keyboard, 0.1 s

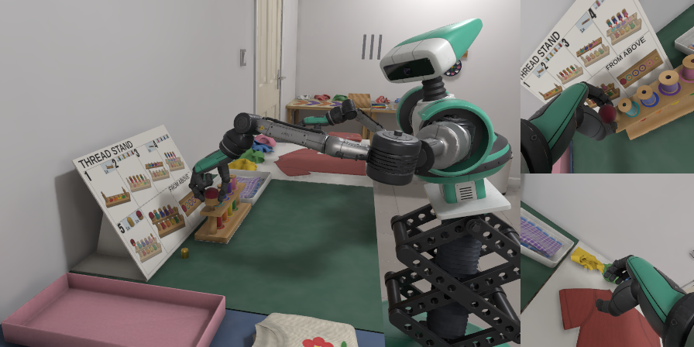R 172 367 1605, -38 92 12, -87 -40 28, 47, tips 14 16 124, 21 78 125, 4 78 125, -13 78 122, -28 80 110. L -122 370 987, 0 100 0, 97 0 -23, 28, tips 15 -23 124, 24 -67 125, 6 -67 125, -10 -43 56, -22 -42 51. Base. Camera 496, 0 30 95, 100 -1 0

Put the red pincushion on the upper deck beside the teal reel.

L> f1 x15
